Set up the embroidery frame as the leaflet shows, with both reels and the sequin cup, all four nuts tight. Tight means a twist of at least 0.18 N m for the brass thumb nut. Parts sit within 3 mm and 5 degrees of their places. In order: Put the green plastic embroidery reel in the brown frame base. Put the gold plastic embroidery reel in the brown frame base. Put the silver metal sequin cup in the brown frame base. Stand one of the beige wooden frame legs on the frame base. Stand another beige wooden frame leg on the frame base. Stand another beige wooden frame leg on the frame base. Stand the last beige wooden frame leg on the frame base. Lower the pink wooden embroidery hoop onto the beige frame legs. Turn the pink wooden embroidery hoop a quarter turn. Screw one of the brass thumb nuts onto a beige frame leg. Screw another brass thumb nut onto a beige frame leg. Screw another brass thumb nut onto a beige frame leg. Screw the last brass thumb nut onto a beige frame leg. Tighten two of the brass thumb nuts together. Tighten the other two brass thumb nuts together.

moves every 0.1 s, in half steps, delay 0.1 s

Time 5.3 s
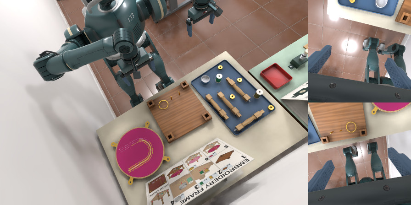C564 R454663351499600500414499448110e380621344 L521678419501600500414500448110e529631494

hold
B501502497
B505508490
B511515481
B516522472
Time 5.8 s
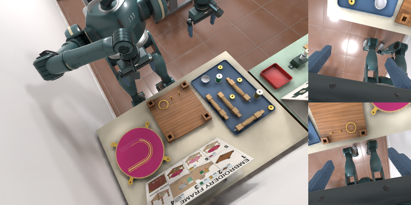C564 R455663350499600500413499451110e381621345 L524678416501600500413501451110e535631490

B520527466
B522530461
B523531459
B522531460
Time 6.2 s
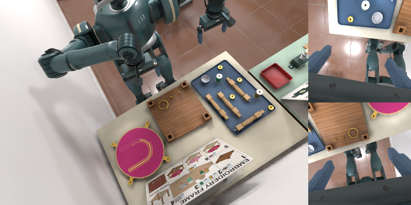C564 R460663344499600500408499461110e386621347 L535678401500600500408500461110e554631474

B520528464
B518524469
B514519476
B508512485
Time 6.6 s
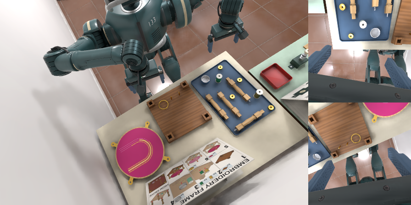C564 R463663338499600500405499470110e390621349 L544678388500600500405500470110e570631459

B503504494
hold
hold
hold
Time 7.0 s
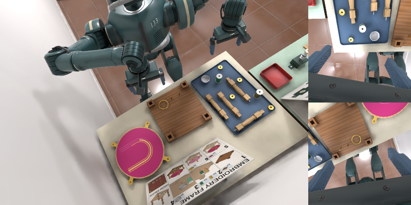C564 R463663338499600500404499471110e390621349 L544678387501600500404501471110e571631457

hold
hold
R497500495500500500460
R493496472500500500460
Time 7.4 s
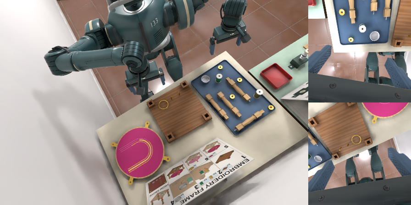C564 R463663337499600500404499471110e390621349 L544678387500600500404500471110e571631457

R487490444500500500460
R483488426500500500460
R482488425500500500460
R485490436500500500466
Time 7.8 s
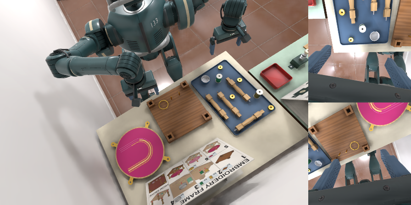C564 R460661323499600501404500471073e391624347 L544678387500600500404500471110e571631457

R487492451
R493494472
hold
hold
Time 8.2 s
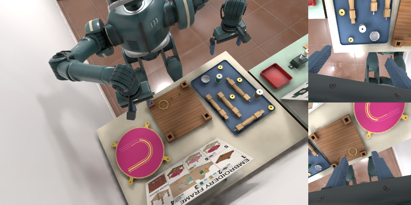C564 R458660316499600501404500471048e392625346 L544678387500600500404500471110e571631457

R500500500
hold
hold
L505502502500496500500
L511506504500492500500
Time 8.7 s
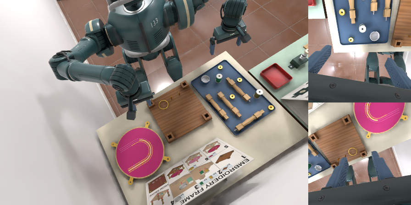C564 R458660316499600501404500471048e392625346 L545678387500600500405500470110e571631457

L516510506498488501500e502510514
L520512508498486501500e502512519
L522514509498482501500e503516521
L525518510498480501500e504520522
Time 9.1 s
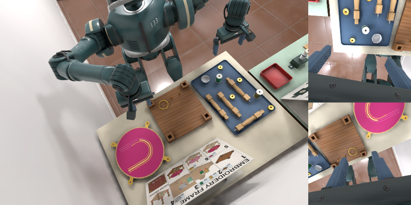C564 R458660317499600501404500471048e392625346 L549681389500600499408499460110e572634461

L526522512497476504500e505526524
L526528512497474504500e507532523
L525532510497474504500e507534523
L522536509500474504500e507534519
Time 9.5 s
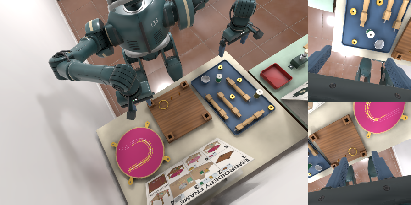C564 R458660316499600501404500471048e392625346 L555687391498600496418496443110e573641466

L518540509501474506500e508538516
L514544507501476506500e511546513
L508546503501476506500e511548508
L502548499501478506500e510548502
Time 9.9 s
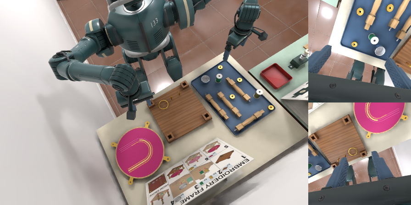C564 R458660317499600501404500471048e392625346 L558696393493600496431492428110e575651469

L496550495501480506500e510548497
L490550494502482504500e511548490
L486548489504484503500e512544483
L481544484504488503500e511536477
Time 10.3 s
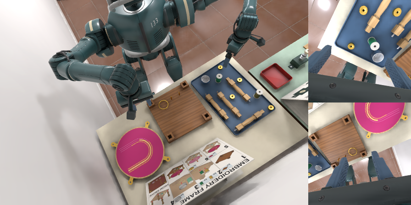C564 R458660317499600501404500471048e392625346 L557707392490599496442491419110e578661467

L479542484504490503500e511532472
L478540482503490501500
L478536482502492499500
L476532483503494496500e509528467
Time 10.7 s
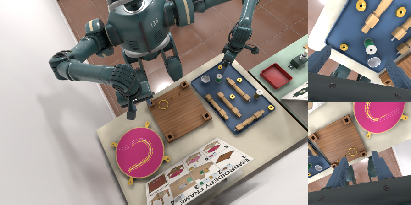C564 R458660316499600501404500471048e392625346 L552716388489599497448492415110e579668460

Re500496500 L478526482504496494500e506510466
L481522483501496493500e509500467
L481522484501496493500e506500466
L482520486503498492500e506500466
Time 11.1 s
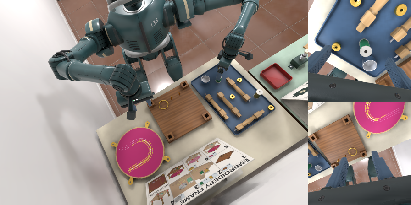C564 R458660316499600501404499471048e392625346 L548722384494600499451496413110e581670453

L489514490503500492500e504498471
L491512491501500493500e502498477
L492510493500498496500e502500486
L496506495500498496500e502494486
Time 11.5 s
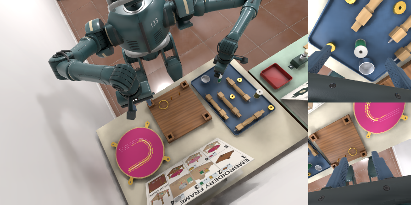C564 R458660316499600501404500471048e392625346 L545724382499600500452499413110e581670448

L498504496
L498502496499500498500
hold
hold
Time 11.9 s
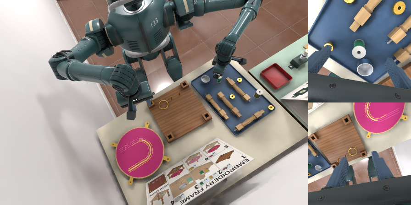C564 R458660316499600501404500471048e392625346 L545725381500600500452500412110e581669446

L501506502502498499460
L501512502502498499460
L501510502500500500460
L501502502500500500460
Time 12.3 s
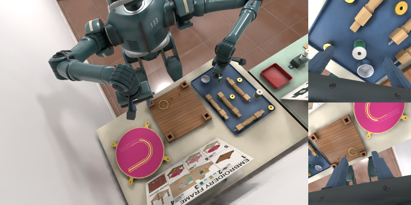C564 R458660316499600501404500471048e392625346 L545727382501600501452501412091e581669446

L501500502500500500460
L500500500500500500466
hold
L500502500
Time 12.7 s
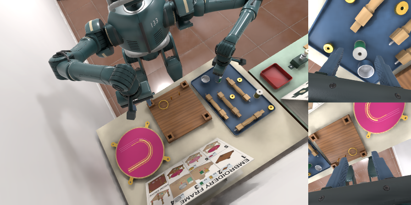C564 R458660316499600501404500471048e392625346 L545727382501600501452501412055e581669446

L500518500
L500532500
L500530500
L499518498
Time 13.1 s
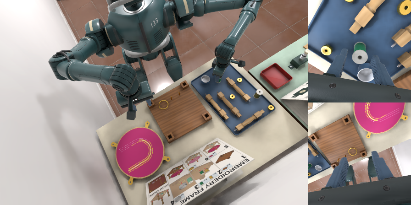C564 R458660316499600501404500471048e392625346 L545732382501600501452501412048e581670446

L500508500
hold
hold
L500500500500500500460
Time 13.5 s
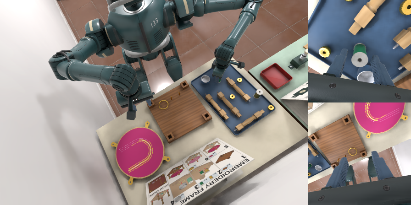C564 R458660316499600501404500471048e392625346 L545733382501600501452501412048e581671446

L500500500500500500460
L500500500500500500460
L500500500500500500463
hold
